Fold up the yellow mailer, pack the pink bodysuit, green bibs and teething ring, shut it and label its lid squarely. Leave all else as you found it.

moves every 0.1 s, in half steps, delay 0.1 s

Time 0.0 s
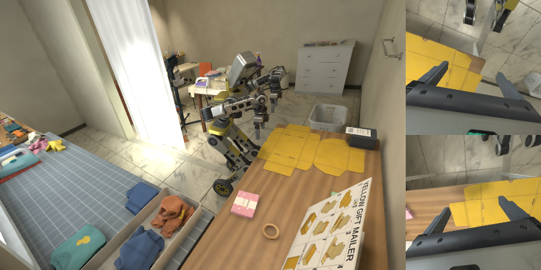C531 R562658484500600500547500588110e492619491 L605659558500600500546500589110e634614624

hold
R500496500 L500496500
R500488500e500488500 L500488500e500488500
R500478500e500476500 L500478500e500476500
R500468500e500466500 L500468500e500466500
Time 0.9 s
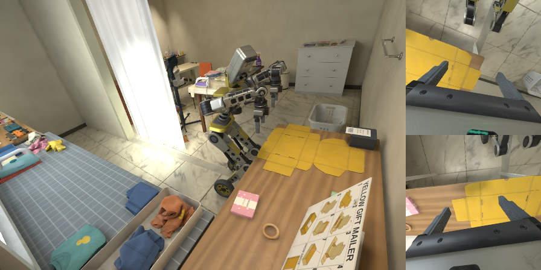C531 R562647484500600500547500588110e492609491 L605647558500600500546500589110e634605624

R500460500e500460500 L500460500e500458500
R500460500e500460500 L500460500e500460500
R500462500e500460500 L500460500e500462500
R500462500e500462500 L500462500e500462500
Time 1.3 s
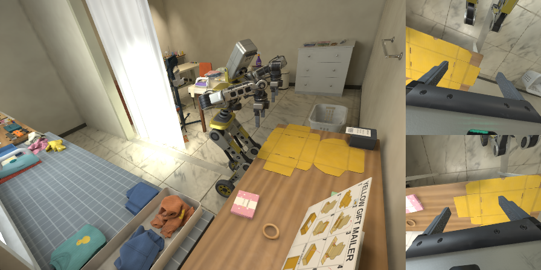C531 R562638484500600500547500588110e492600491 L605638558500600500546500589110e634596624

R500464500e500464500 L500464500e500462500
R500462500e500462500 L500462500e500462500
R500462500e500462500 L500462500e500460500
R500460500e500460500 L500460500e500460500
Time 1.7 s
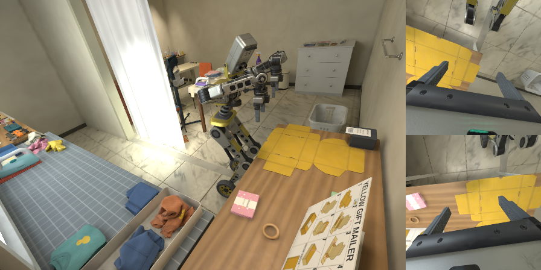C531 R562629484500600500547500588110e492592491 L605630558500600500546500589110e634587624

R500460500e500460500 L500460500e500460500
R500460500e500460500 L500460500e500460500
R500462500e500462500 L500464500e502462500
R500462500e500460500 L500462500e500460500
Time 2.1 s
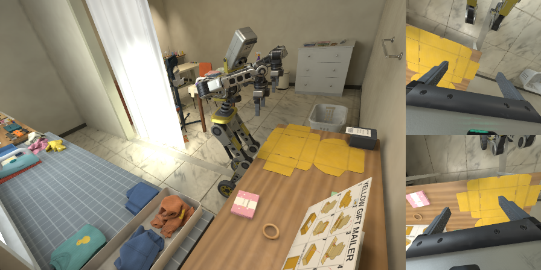C531 R562621484500600500547500588110e492583491 L605621558500600500546500589110e634579624

R500462500e500460500 L500460500e500460500
R500460500e500460500 L500460500e500460500
R500464500e500464498 L500464500e502462500
R500474500e498470496 L500474500e504466500
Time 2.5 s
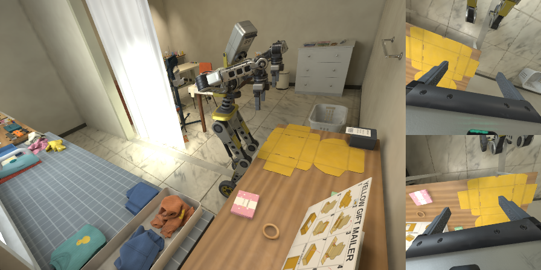C531 R562612484500600500547500588110e492574491 L605613558500600500546500589110e634570624

R500488500 L500488500
hold
hold
hold
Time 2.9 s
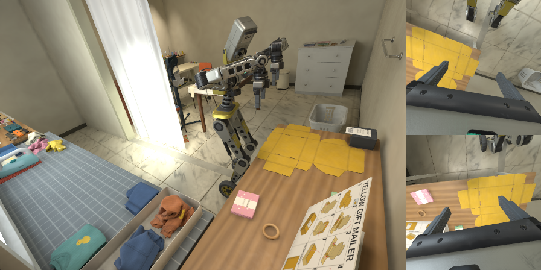C531 R562610484500600500547500588110e492571491 L605610558500600500546500589110e634566624

hold
L500498500
B500500498
B500500494
B500500487
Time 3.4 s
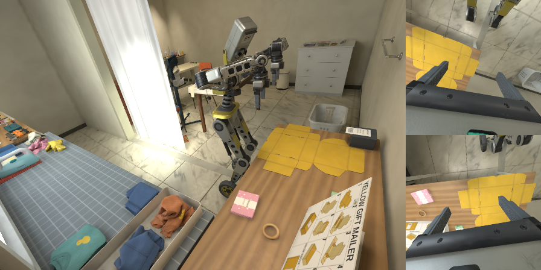C531 R561610484500600500547500588110e491571491 L605610558500600500547500588110e634566624

B500500479
B500500472
B500500465
R498500500 B500500458
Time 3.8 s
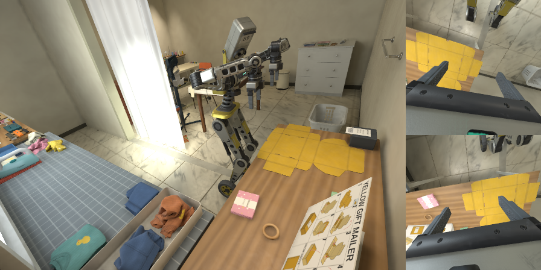C531 R553610482500600500553500585110e485571494 L602610554500600500553500585110e635566618

B500500452
L498500498 B500500447
B500500441
B500500436
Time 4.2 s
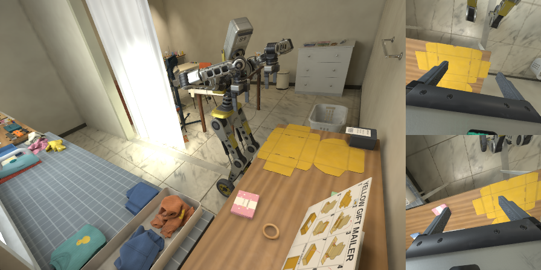C531 R533610481500600500565500576110e469571502 L593610544500600500565500576110e635566604

R498498500 B500500431
B500500427
B500500424
B500500421
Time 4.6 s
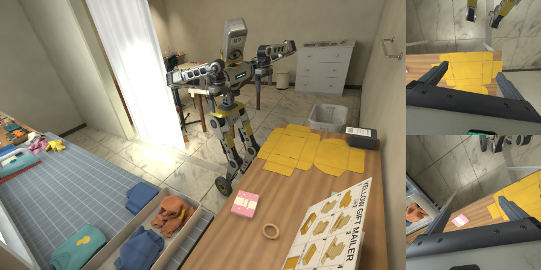C531 R507610485500600500580500561110e449571518 L578610534500600500579500561110e632566584

B500500419
B500500417
B500500415
B500500415
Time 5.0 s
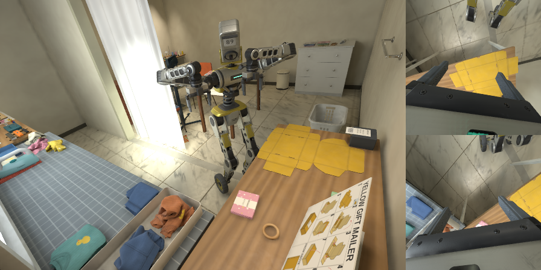C531 R477610496500600500592500539110e429571542 L558610526500600500592500540110e623566561

B500500415
B500500416
B500500417
B500500419
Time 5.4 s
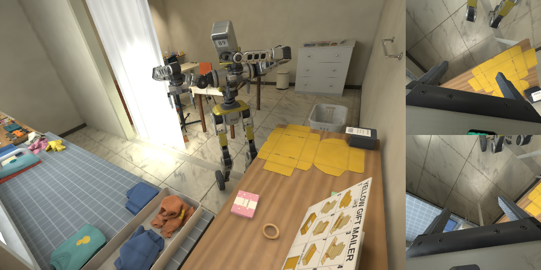C531 R450610514500600500599500515110e416571571 L537610523500600500599500515110e608566541

B500500422
B500500426
B500500429
B500500433
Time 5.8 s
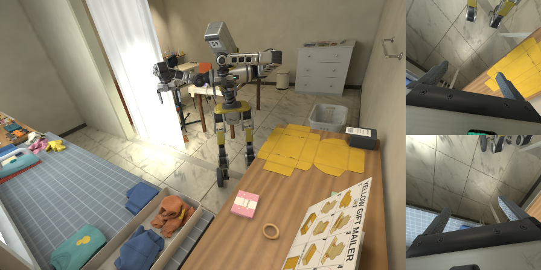C531 R431610536500600500600500492110e411571600 L517610525500600500600500492110e590566526

B500500438
B500500443
B500500449
B500500455
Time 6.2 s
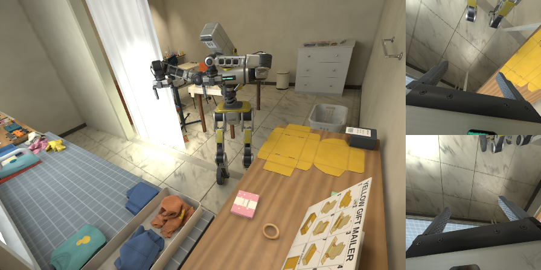C531 R420610557500600500596500474110e411571624 L502610530500600500597500474110e574566517

B500500461
R500500498 B500500467
B500500475
R502500498 B500500482
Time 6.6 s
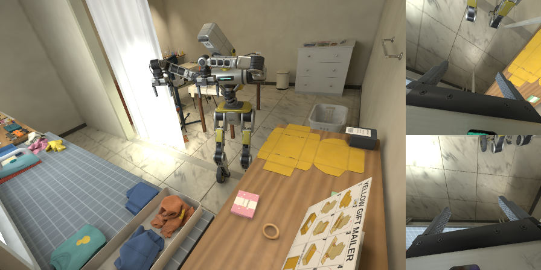C531 R415610570500600500593500463110e414571639 L493610534500600500593500463110e562566513

R502500498 L502500498 B500500489
B501500495
B507500500
B518500501
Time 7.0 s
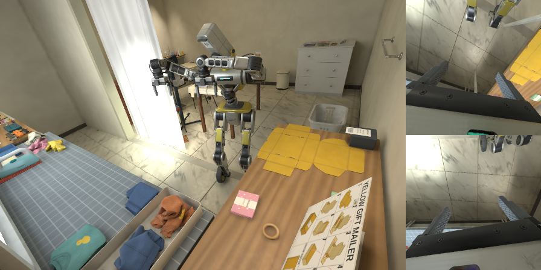C531 R414610573500600500592500460110e415570644 L492610535500600500592500461110e559566512

B531500500
B542500499
B551500500
B558500500
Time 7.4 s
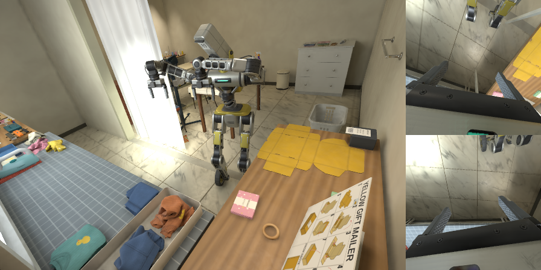C531 R408610560500600500592500460110e411570633 L486610522500600500592500461110e554566501

B563500500
B565500500
B565500500
B563500500
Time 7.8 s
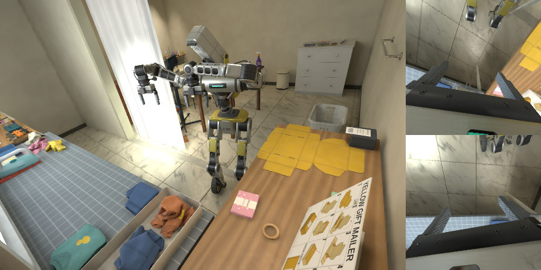C531 R397610534500600500592500460110e400570608 L475610497500600500592500461110e544566477

B558500500
B551500500
B542500499
B531500499
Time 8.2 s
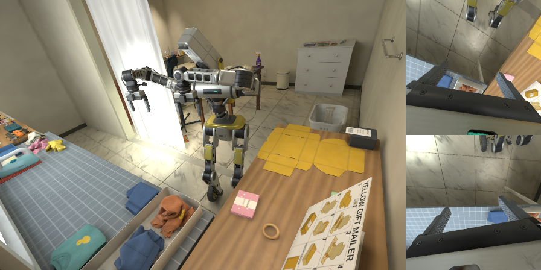C531 R388610512500600500592500460110e390570585 L466610474500600500592500461110e534566453

B520500500
hold
B501500504
B499500511
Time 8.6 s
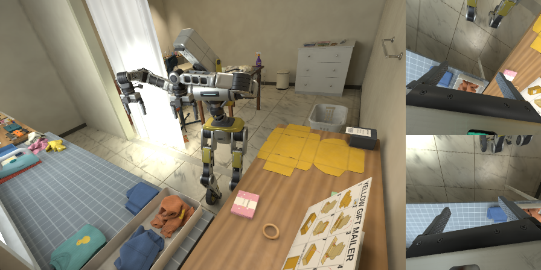C531 R385610505500600500592500460110e387570576 L463610468500600500592500461110e530566444

B500500519
B500500527
R500500498 B500500535
L502498500 B500500543
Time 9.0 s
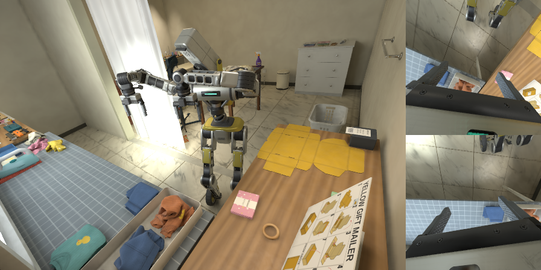C531 R388610498500600500594500466110e385570570 L468610465500600500594500467110e535566446

R500500498 B501500549
B501500555
R500500498 B500500561
L502500500 B500500566
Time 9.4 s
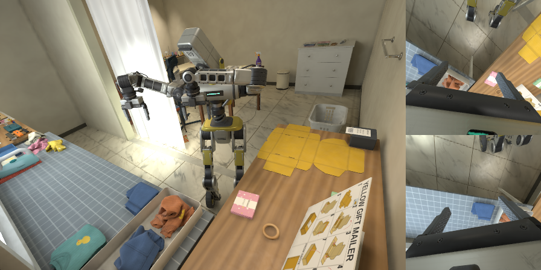C531 R396610480500600500598500481110e382570552 L480610460500600500598500482110e549566451

B500500571
B500500575
B500500579
R502500500 B500500581
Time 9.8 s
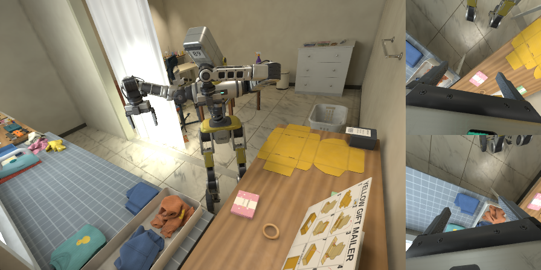C531 R412610457500600500600500503110e383570525 L498610456500600500600500503110e567566462

B500500583
B500500584
B500500584
B500500583
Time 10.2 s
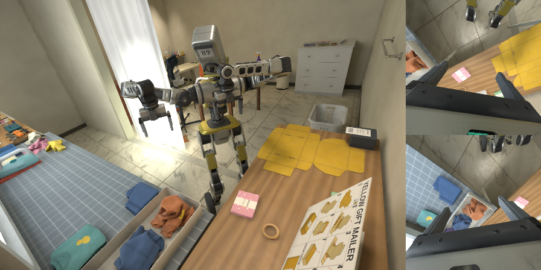C531 R436610436500600500596500528110e391570495 L520610457500600500596500528110e585566479

B500500582
B500500580
B500500577
B500500573
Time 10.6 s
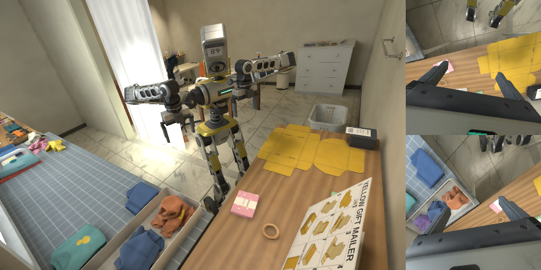C531 R463610422500600500586500550110e406570468 L540610462500600500586500551110e598566500

B500500569
B500500565
B500500559
B500500553
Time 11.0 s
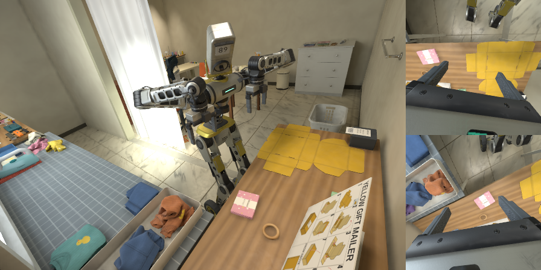C531 R489610415500600500574500567110e423570448 L555610470500600500574500567110e604566520

R498500500 B500500546
B500500539
B500500532
R498500500 L498500498 B500500524
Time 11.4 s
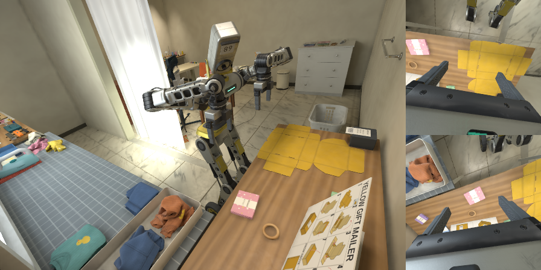C531 R505610414500600500565500576110e437570437 L564610477500600500565500576110e606566534

B500500516
R498500500 B500500508
hold
hold
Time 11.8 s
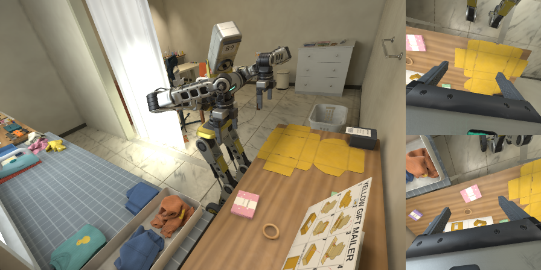C531 R510610414500600500562500579110e443570434 L567610480500600500561500579110e606566539

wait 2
R491528489511510495491 L502508496500486514492
R484554478523522489500 L505516491502470530500
R481568474530526485500 L508518487504464537500
R488574479530524487490 L508516487504460539492
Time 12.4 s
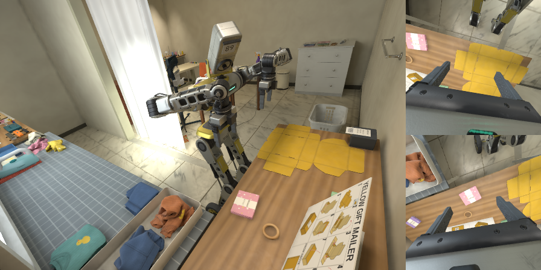C531 R508615412504600508567491573101e441578432 L567612479489599500552506585102e609569540

R507590489533522490500e519642478 L510514483503454545500
R523602497537520490490e513586493 L515514476502448549493
R526592503531514494500e504536500 L519510476503452543500
R527568509521508496500e517534494 L516504480504462533500
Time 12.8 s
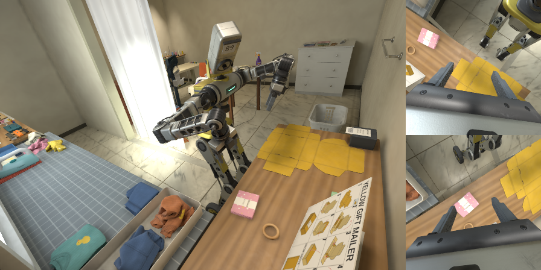C531 R509634409516594531577468556081e442605428 L570615475459591493517515597087e616579545

R533554512516502498500e525542491 L514500482503466529500
R535554512516502500500 L516502480503468529500
R544562517516500502489 L525502475504460535492
R567578530519496506500e568570488 L540498464507444545500
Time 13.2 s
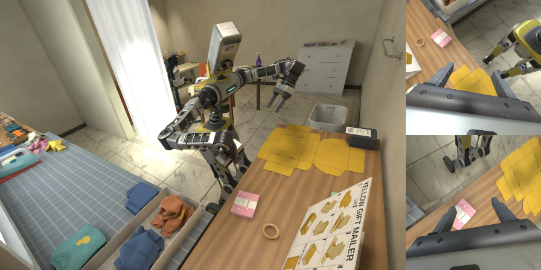C531 R516648411519588544578459548081e447613426 L573616470442579482487513598087e619586549

R590590541517490510486e592566485 L557496456510432555492
R602588544510486517500e611552485 L574496452509428559500
R606580537495482524494e626536487 L588496456509428559492
R613570519475478527500e642514488 L597498459511428560500
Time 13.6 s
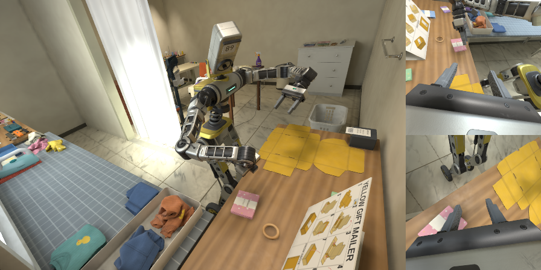C531 R533666419509583555578460548056e466627423 L585615462430556455442493581071e623596557

R621552500457478525500e649500499 L609502464511428560492
R631528485446482514500e644488511 L620504470509428557500
R636510492450486500500 L627508479509428557495
R637502520463488488500 L634516489509428559500
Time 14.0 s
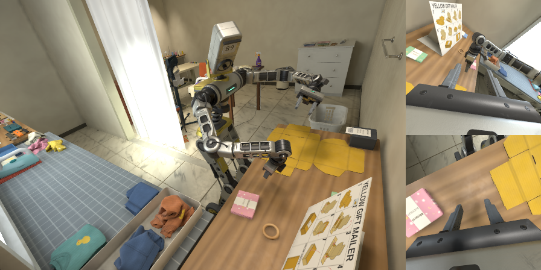C531 R560677420487594531574488566050e497628423 L608615454444532424420456540055e625604566

R633500552478486481500 L639522500509428561500
R626500573486484480500 L642526510509428561500
R617498586488484480500 L641534520507430563500
R610494595490484481500 L637540530505430563500
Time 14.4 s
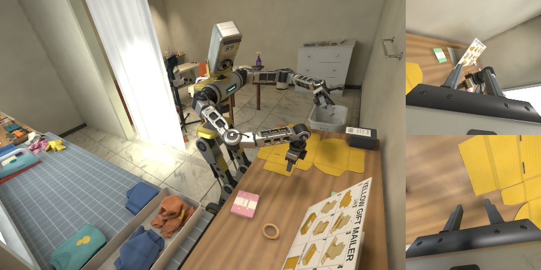C531 R588677429495599511566495575050e519627431 L638620453479521404439421496050e625607574

R585508580494486485500 L632546542505430563500
R541542543 L625550553503430563500
R509556511500498498500 L614556560503430565500
R498538498 L599560564501432564500
